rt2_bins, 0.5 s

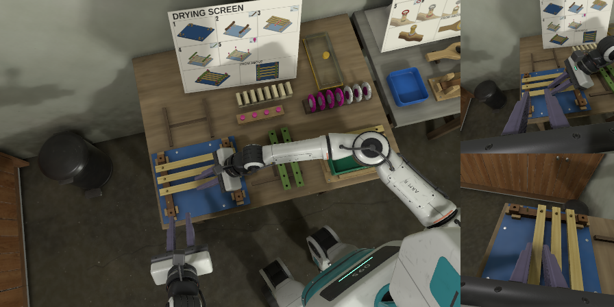R 572 197 843, 22 62 -75, 94 -33 0, 22. L 474 294 1056, 68 -25 -68, -34 -94 0, 31. Base. Camera 366 203 1921, 21 -13 -97, -54 -84 -1

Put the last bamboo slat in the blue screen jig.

0 128 128 143 128 128 128 182 128 128 128 128 128 128 193 128 128 128
